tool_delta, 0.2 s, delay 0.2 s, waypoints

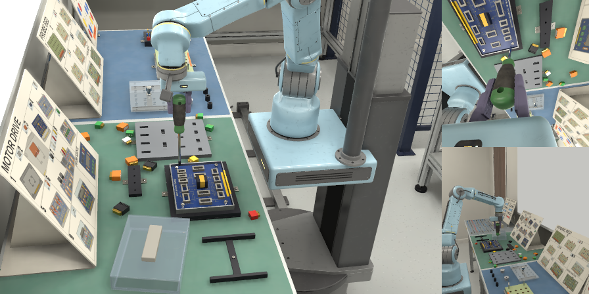R -92 655 1178, 0 100 3, -99 1 -15, 31. Base. Camera 852, 2 54 84, 100 -4 0

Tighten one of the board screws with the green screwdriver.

R499499506501500529470 B500500500
